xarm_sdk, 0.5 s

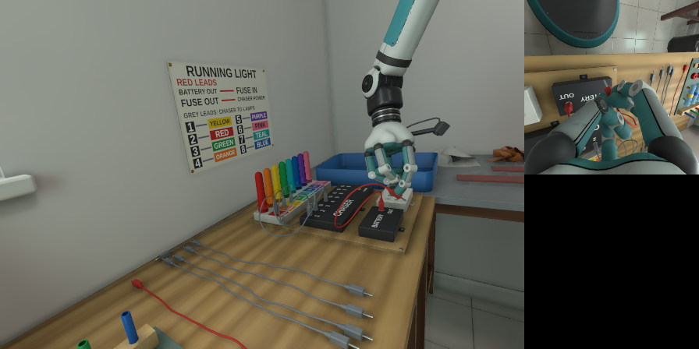R 395 -82 116, -16 40 -90, 82 57 11, 20, tips 0 29 98, 11 -2 143, 11 -8 118, 0 -11 116, -12 -3 144. Base. Camera 308 489 319, 59 -77 -24, -80 -58 -13
arm.set_servo_cartesian([395.3, -82.2, 116.3, 173.3, -24.9, 127.7])
arm.set_gripper_position(106)
arm.move_thumb(0.0, 28.6, 98.3)
arm.move_index(11.2, -2.3, 143.2)
arm.move_middle(11.1, -8.2, 117.7)
arm.move_ring(0.3, -11.0, 115.7)
arm.move_little(-12.2, -3.4, 144.0)
base.move(0.0, 0.0, 0.0)

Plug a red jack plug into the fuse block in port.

arm.set_servo_cartesian([412.6, -198.9, 109.8, 154.0, -11.1, 157.5])
arm.move_thumb(0.0, 27.6, 100.0)
arm.move_index(4.2, -1.8, 139.1)
arm.move_middle(6.2, -9.1, 116.5)
arm.move_ring(8.8, -12.3, 104.4)
arm.move_little(-4.6, -2.5, 140.1)
base.move(0.0, -0.1, 0.0)
